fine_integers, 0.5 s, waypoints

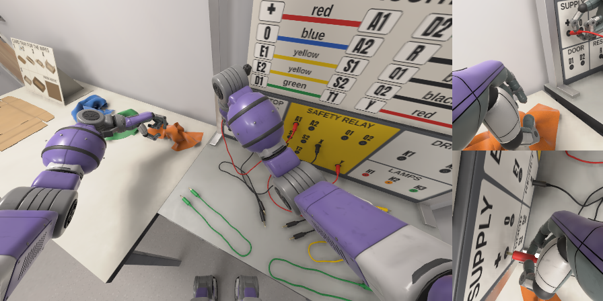R 606 4 989, 73 41 -54, -29 -53 -80, 0, tips 17 37 105, 18 59 107, 6 46 62, -10 44 55. L 579 258 915, 3 -55 -84, -76 53 -38, 11, tips 17 -29 107, 17 -66 108, 7 -44 74, -10 -40 66. Base. Head 0 52. Camera 137 0 1361, 62 0 -79, 0 -100 0
60585,419,98946,-21003,8134,-7825,38,1651,3693,10528,1829,5885,10715,650,4576,6221,-1015,4389,5513,57945,25805,91514,11868,-25601,7845,1132,1688,-2867,10653,1739,-6605,10825,658,-4392,7403,-988,-4011,6595,0,0,0,-5,9075

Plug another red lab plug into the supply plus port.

61784,-181,98946,-20971,7971,-7885,58,2037,5581,9395,2237,4219,9629,654,4483,6223,-1015,4292,5609,57965,25809,91530,11868,-25597,7841,1131,1652,-2836,10646,1740,-6608,10833,658,-4376,7360,-991,-4014,6567,5,-3,4,-2,9068
